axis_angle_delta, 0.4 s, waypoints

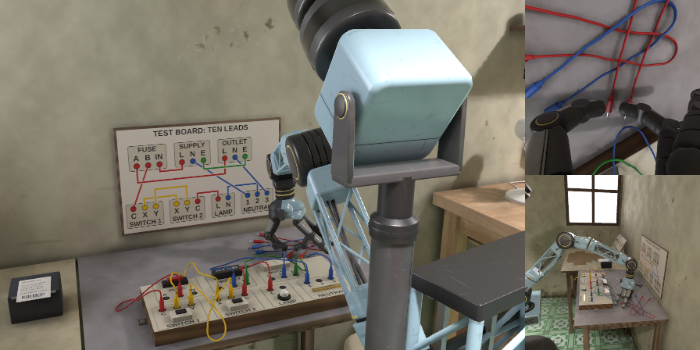R 768 -233 843, -9 -8 -99, -75 -65 12, 20, tips 0 -23 158, 30 125 157, 0 20 160, -30 124 157. Camera -469 645 1519, 82 -51 -27, -53 -85 0

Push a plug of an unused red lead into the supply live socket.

position: 0.0 0.1 -1.7; rotation: -0.30 -0.95 0.12 0.1; gripper: 2.1; thumb: 0.0 0.0 0.0; index: 0.0 -0.1 0.1; middle: 0.0 0.1 0.0; ring: 0.0 0.0 0.0
